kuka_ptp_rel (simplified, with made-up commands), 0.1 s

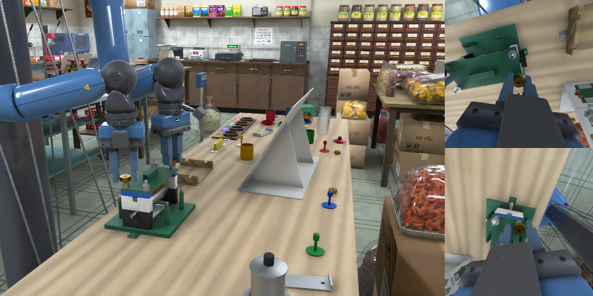R joints -18 -17 122 0 -105 86, 312 -140 958, 0 0 -100, -93 -37 0, 31. L joints -36 0 106 0 -106 -168, 366 9 957, 0 0 -100, 41 91 0, 23. Torso joints 829. Base. Camera 750 -899 1273, -25 93 -28, 96 27 1

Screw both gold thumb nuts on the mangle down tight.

R: GRIP(38.6)
L: GRIP(38.2)
